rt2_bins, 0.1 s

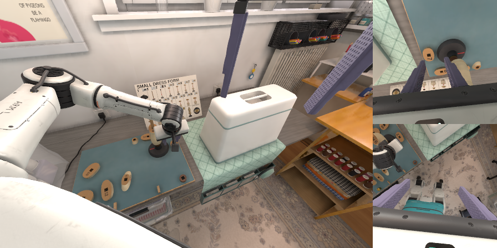R 370 -36 515, 0 0 -100, 0 -100 0, 128. L 476 234 140, 28 25 -93, -64 76 1, 49. Base. Camera 146 28 633, 67 25 -70, 35 -94 0

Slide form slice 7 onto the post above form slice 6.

0 128 128 128 128 128 128 0 140 131 114 128 128 128 157 128 128 128
